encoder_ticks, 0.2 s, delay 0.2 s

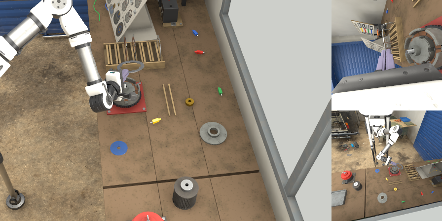R joints -49 114 129 122 134 106 -69, 705 224 956, 34 90 -28, 11 -33 -94, 1. Torso joints 662. Base. Camera 758 -1023 2274, 6 63 -78, 100 -2 6
1486,3344,3512,3439,3577,3251,1257,1,662,0,0,2048

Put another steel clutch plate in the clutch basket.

1583,3299,3586,3484,3593,3330,1293,0,662,0,0,2048
